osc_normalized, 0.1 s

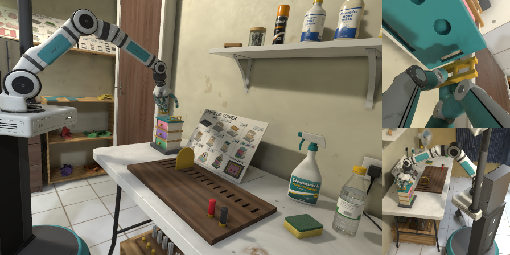R 561 467 978, 14 31 -94, -65 74 15, 8, tips 0 -11 147, -20 7 93, 7 10 148, -8 10 148, -76 -25 147. Base. Camera 758 -869 1153, -2 98 -20, 99 4 10

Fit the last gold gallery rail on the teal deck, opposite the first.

[0.000, 0.000, 0.000, 0.000, 0.000, 0.000, 1.00, 0.000, 0.000, 0.000, 0.000, 0.000, 0.000, 0.000, 0.000, 0.000, 0.000, 0.000, 0.000, 0.000, 0.000, 0.000, 0.000, 0.000, 0.000]
